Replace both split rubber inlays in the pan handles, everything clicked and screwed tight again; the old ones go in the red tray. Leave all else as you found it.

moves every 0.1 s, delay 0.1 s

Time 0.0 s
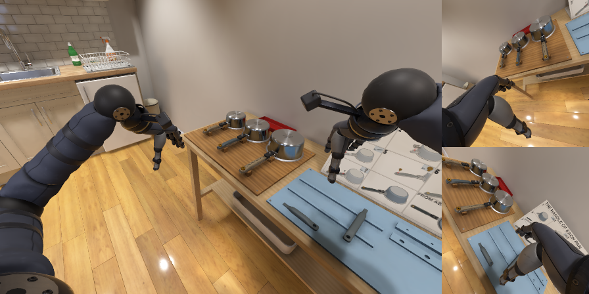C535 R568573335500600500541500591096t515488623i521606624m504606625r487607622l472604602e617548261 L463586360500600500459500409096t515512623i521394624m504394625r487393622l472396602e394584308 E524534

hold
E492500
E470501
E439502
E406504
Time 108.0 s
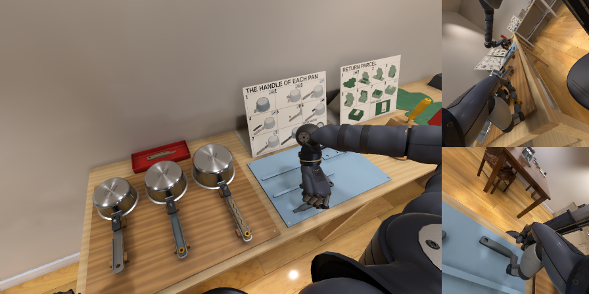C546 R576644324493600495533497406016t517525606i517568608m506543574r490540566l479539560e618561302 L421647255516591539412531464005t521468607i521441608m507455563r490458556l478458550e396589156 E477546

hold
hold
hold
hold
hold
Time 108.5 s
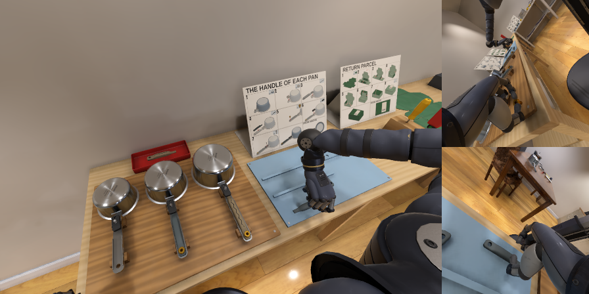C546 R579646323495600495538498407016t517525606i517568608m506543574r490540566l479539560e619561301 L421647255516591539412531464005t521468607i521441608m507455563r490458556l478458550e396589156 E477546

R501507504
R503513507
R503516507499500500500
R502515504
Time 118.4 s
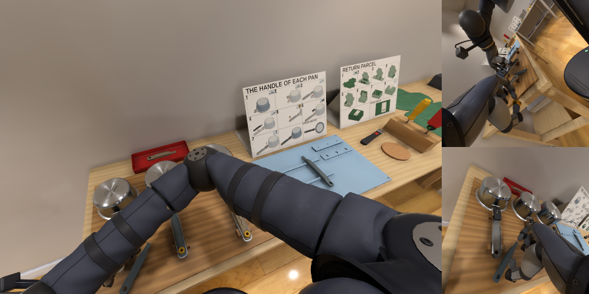C546 R439637279499600500514500599029t516516607i516578607m506543574r490540566l478539560e493580308 L392638250516591539412531464005t518467607i521441608m507455563r490458556l478458550e393586156 E477546

Rt498511501i502498502
Ri502497502
Rt499509500i502497501
Rt499504500i502497501
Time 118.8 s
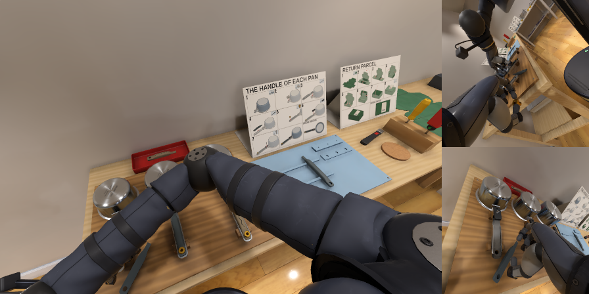C546 R439637279499600500514500599020t514524608i518576609m506543574r490540566l478539560e493580308 L392638250516591539412531464005t517467607i521441608m507455563r490458556l478458550e394586157 E477546

Ri502497501
Rt498502500i501497501
Rt498503500i502497501
Rt497502501i501497501 Lt502489494
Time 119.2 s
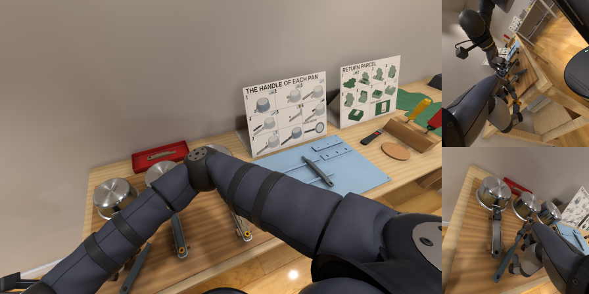C546 R439637279499600500514500599014t513529608i520572611m506543574r490540566l478539560e493580308 L392638250516591539412531464005t517467607i521441608m507455563r490458556l478458550e394586157 E477546

Ri501497501
Rt498500502i500497501
Rt499500502i500497501
Ri500498501
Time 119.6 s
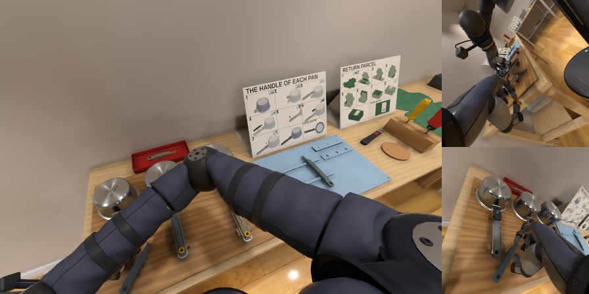C546 R439637279499600500514500599010t510531609i521568612m506543574r490540566l478539560e493580308 L392638250516591539412531464005t518467607i521441608m507455563r490458556l478458550e394586156 E477546

Rt500496504i500503505
Rt501485511i498516512
Rt504471514i495530512
Rt503466508i495532505
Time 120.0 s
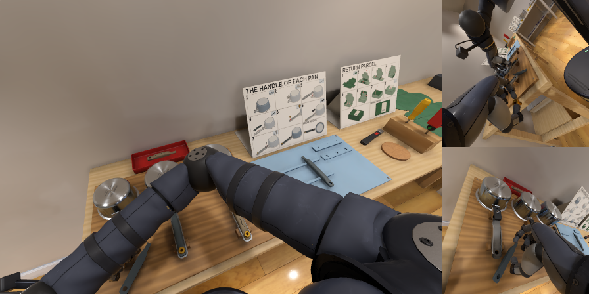C546 R439637279499600500514500599024t510521619i520578622m506543574r490540566l478539560e493580308 L392638250516591539412531464005t519468607i521441608m507455563r490458556l478458550e394586156 E477546

Rt503472501i496519499
Rt503484498i498509498
hold
hold
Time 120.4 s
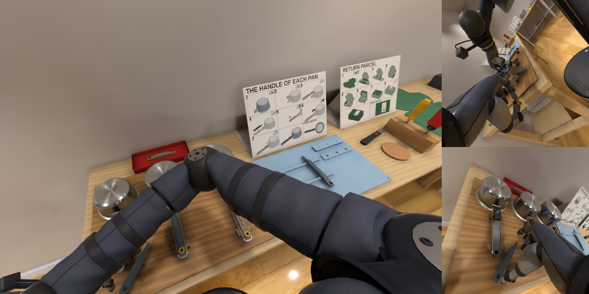C546 R439637279499600500514500599071t514488623i515605624m506543574r490540566l478539560e493580308 L392638250516591539412531464005t519468607i521441608m507455563r490458556l478458550e394586156 E477546

hold
R500500500500501501500t500504502i500491502
R500501500500502502500t500512502i500483502
R501501500500502502500t500512501i500484501
R501501500500502502500t500512501i500489500
